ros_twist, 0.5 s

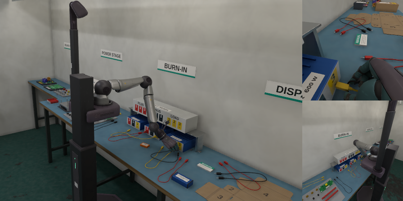R 464 -354 32, 57 -4 -82, -7 -100 0, 9, tips 15 29 124, 15 64 126, 6 43 73, -10 40 65, -21 39 59. Base. Camera -786 -1359 887, 66 69 -29, 73 -68 5

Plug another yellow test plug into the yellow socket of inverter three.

twist: {linear: {x: -0.004, y: 0.000, z: -0.002}, angular: {x: 0.00, y: -0.01, z: 0.08}}
gripper: {position: 0.008}
thumb: {thumb_x: -0.003, thumb_y: 0.003, thumb_z: 0.001}
index: {index_x: 0.000, index_y: 0.000, index_z: 0.000}
middle: {middle_x: 0.000, middle_y: 0.000, middle_z: 0.000}
ring: {ring_x: 0.000, ring_y: 0.000, ring_z: 0.000}
little: {little_x: 0.000, little_y: 0.000, little_z: 0.000}
cmd_vel: {linear: {x: 0.000, y: 0.000}, angular: {z: 0.000}}
